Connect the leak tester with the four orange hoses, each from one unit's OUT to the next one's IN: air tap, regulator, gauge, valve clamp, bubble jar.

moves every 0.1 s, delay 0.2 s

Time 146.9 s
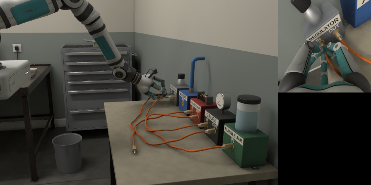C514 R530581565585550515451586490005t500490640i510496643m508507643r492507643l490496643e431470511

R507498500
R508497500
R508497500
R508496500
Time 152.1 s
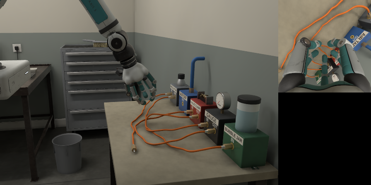C514 R507567495540590517591462484039t500473646i526491647m516522646r484522647l474491647e420431468

R494499472486469502500
R494499472486469503500
R494499471487469503500
R494499471488469503500
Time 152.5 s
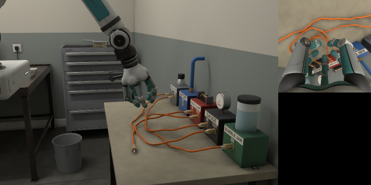C514 R505567483532594513588466534039t500473646i526491647m516522646r484522647l474491647e420431463

R494499470488469504500
R494499469488469504500
R493500468490469505500
R493500466490469506500
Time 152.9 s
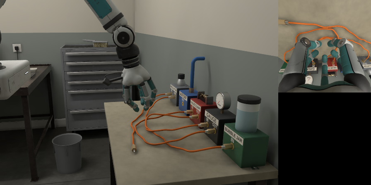C514 R502567471522597508563480575039t500473646i526491647m516522646r484522647l474491647e420431459

R492501464491469507500
R492502462492470507500
R492504463493474507500
R492507467495479507500
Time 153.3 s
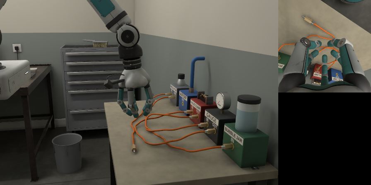C514 R500568456511599502523496597039t500473646i526491647m516522646r484522647l474491647e422432455

R494510475497485506500
R497511484498491505500
R498508492499495503500
R499503497
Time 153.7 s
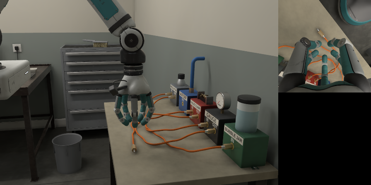C514 R497571443502600497494503600039t500473646i526491647m516522646r484522647l474491647e426434450

R498500499
hold
hold
hold
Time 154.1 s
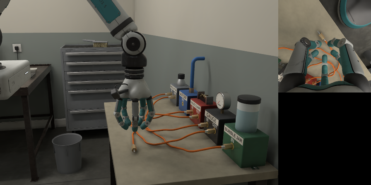C514 R497573441500600497491503600039t500473646i526491647m516522646r484522647l474491647e428436449

hold
hold
R500500500
hold
hold
R499499500
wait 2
R498501499
R498502497
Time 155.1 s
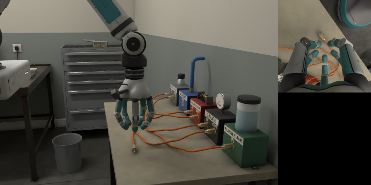C514 R497573442500600497491503600039t500473646i526491647m516522646r484522647l474491647e428436449

R498503496499500500500
R498505495
R498512493
R499519490
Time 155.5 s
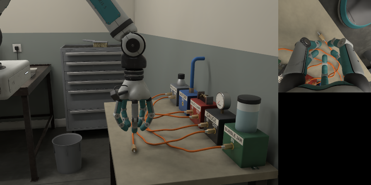C514 R497574441500600496491504600039t500473646i526491647m516522646r484522647l474491647e428436449

R500522491
R500522495
R499516498
R499510499
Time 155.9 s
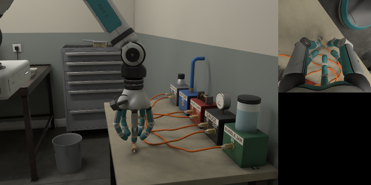C514 R497582437500600496491504600039t500473646i526491647m516522646r484522647l474491647e433440447

R499506499
R499504499
R499503500
R499503500
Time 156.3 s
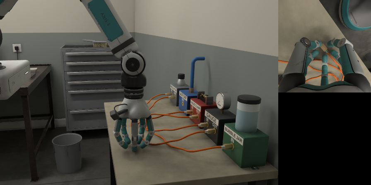C514 R497587437500600496491504600039t500473646i526491647m516522646r484522647l474491647e436444446

Rt500501500
hold
hold
Rt500499501i499501500m499499500r501499500l502501500
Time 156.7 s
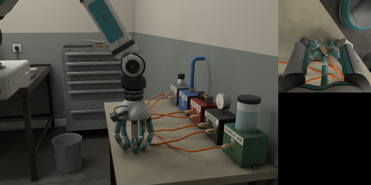C514 R497589437500600495491504600039t500473646i526491647m516522646r484522647l474491647e436444446

Rt500499500i495502500m497496500r503496500l505502500
Rl505502500
Ri495501500m497496500r503496500l505502500
Ri495502500m497496500r503496500l505502500
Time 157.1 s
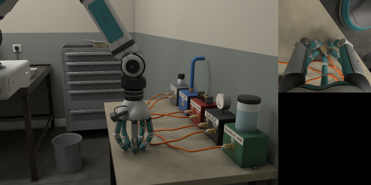C514 R497588437500600496491504600037t500473647i524492647m516521647r485521647l476492647e436444446

Ri498501500m498498500r501498500l502500500
Rt500503500i496501498m498497498r502496498l504501498
Rm498498498
Rt500502499l503501498
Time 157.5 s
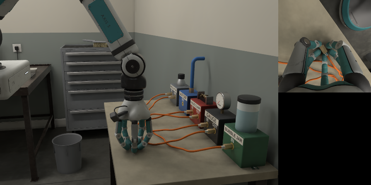C514 R497589437500600496491504600030t500472646i519494647m512516647r488517647l481494647e436444446

hold
R500500499t500502499i498501499m499498499r502498499l502501499
hold
R499499499
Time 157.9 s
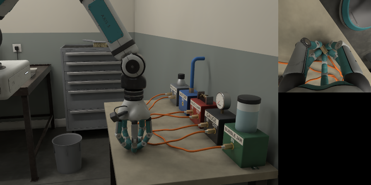C514 R497589437500600496491504600026t500474646i516494645m511515645r488515646l484495645e436444446

R499499499
R499499499499500500500m498498499
R499498500493499500500
R499497502487499499500
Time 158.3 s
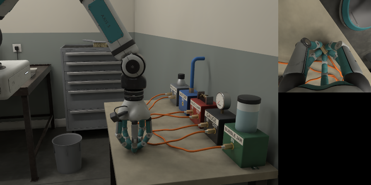C514 R497589436500600496491504600025t500475646i515495644m511514645r489515645l485495645e436444446

R499497503483500498500
R499497503482500498500
R499498503482500499500
R499498503483500499500
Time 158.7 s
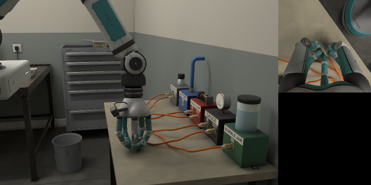C514 R497588436502598479491521597024t500475645i515495644m511514645r489514645l485495644e436444452

R499498503483500499500
R499498503482500499500
R500499503482500498500r502499499
R499499502483500498500m499499500
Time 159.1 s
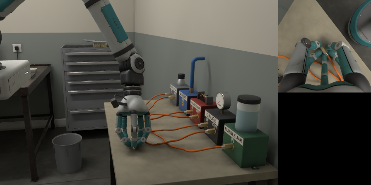C514 R496587437504589455491545589024t500475645i515495644m511514645r489514645l485495644e438446460

R499499502483500499500t500501500
R499499502483500499500
R499499502490500499500l501500500
Rr501499499
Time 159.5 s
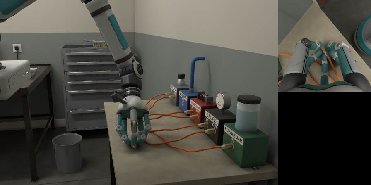C514 R497586438506575434493567574023t500476645i515495644m511514645r490514645l485495644e442452469

R499499499500500500500i499500500m499499499
Rr501499500
Rr501499500
Rt500502499i498501499m498498499r502498499l502500499
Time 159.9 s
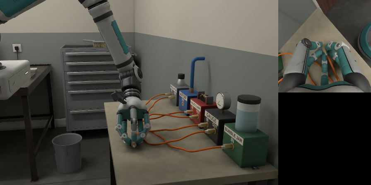C514 R496586439507568427494573568022t500477645i515495644m510513645r490513645l486496644e443455472

R499498499t500507497i491503495m493492495r507491494l510503495
R499496499t500514493i482506489m488484488r512484488l518506488
R499492499t500516491i479507485m485481484r515481484l522508484
R499488499t500511494
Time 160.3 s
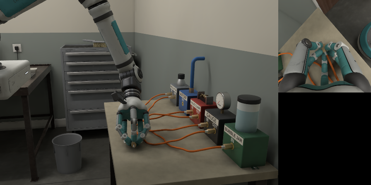C514 R496586439507568427494573568018t500479644i513496643m509512644r491512644l488496644e443455472

R500483499t500507496i480508484
R500479499
R499480499
R499486499i480509484l521509484
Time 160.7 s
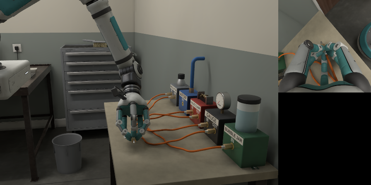C514 R497581439507568427493573568009t500487641i511495643m509509643r492509643l489495643e441452471

R499492499t500506496
R500496499
Rm485485485
hold
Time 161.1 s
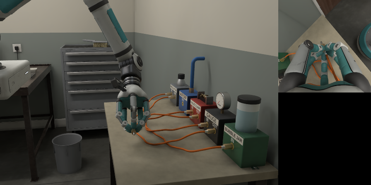C514 R496575438507568427494573568009t500487641i511495643m509509643r492509643l489495643e438448470

hold
Rt500506497
hold
R499499499
hold
Rl521509483
Ri480510484
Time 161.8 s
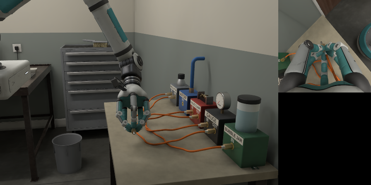C514 R497575438507568427494573568009t500487641i511495643m509509643r492509643l489495643e438447470

hold
Rt500507496i477510482m484483483r516482483l523510481
R501494502500498499500t500517488i467513467m477474468r522473468l533513466
R503488507500495498500t500518487i466514465m476473466r523472466l535514464
R505486514499491497500t500521484i464513465m477471466r523471466l536513465
R507488520498488497500t500518486
R510491524497485497500l536513465
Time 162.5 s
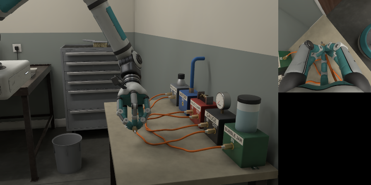C514 R498573440510568427492573568006t500490639i510496642m508508642r492508642l490496643e436446471

R511493526497483498500t500518486l536513464
R510494526497482498500
R509495525498482498500
R509497524498482498500
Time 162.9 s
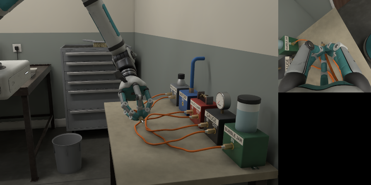C514 R502569450528565429481576562005t500490640i510495643m508507642r492507643l490496643e432443476

R510498524498482498500
R509498524498482498500
R509498525498482498500
R508498524499482499500
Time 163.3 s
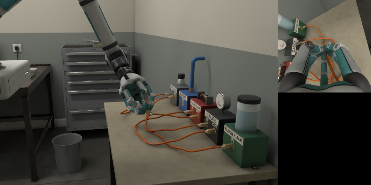C514 R507567462548561437468579552005t500490640i510495643m508507642r492507643l490496643e429442480

R509499525499482499500
R508499525499482499500
R508500525499482499500
R508500526500481499500
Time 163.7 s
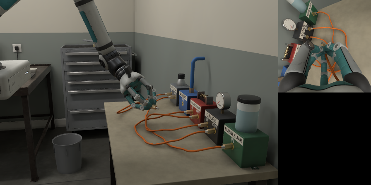C514 R511567474564558451457581540005t500490640i510495643m508507642r492507643l490496643e427441482

R508501526500481500500
R508502527499482500500
R508503528499482500500
R508503530500482500500
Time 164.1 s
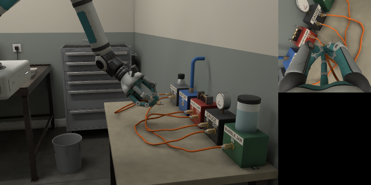C514 R515567486576557469449582525005t500490640i510495643m508507642r492507643l490496643e426441483

R508504530500482500500
R509506531499482500500
R509509532499483501500
R512511534499483501500
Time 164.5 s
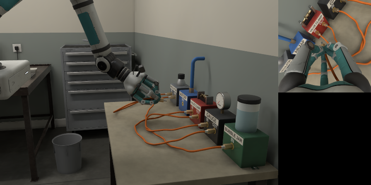C514 R518569500582557489444582510005t500490640i510495643m508507642r492507643l490496643e427442484

R515515534500484500500
R520518528500487500500
R524519520500492500500
R523514511500496499500
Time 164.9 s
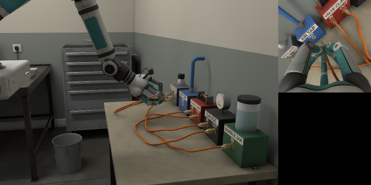C514 R523575516581558509443582494005t500490640i510495643m508507642r492507643l490496643e432448487

R519508505
R512502501
R506500500
hold
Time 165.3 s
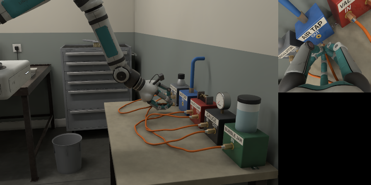C514 R533581523581557514444582489005t500490640i510495643m508507642r492507643l490496643e438457489

hold
hold
R500498499501500499500
R502498500501499496500
R504499500501499494500
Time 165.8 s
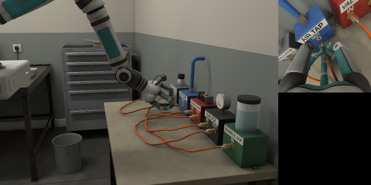C514 R535582523581557515444582489005t500490640i510495643m508507642r492507643l490496643e439458489

R505499501502499493500
R505498501
R504499500
R504498500
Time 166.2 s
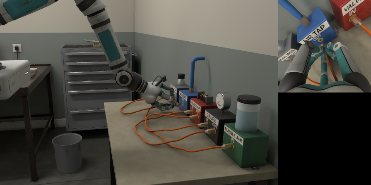C514 R537582523585551517450586490005t500490640i510495643m508507642r492507643l490496643e440460490

R504499500
R505499500
R505498500
R506497500
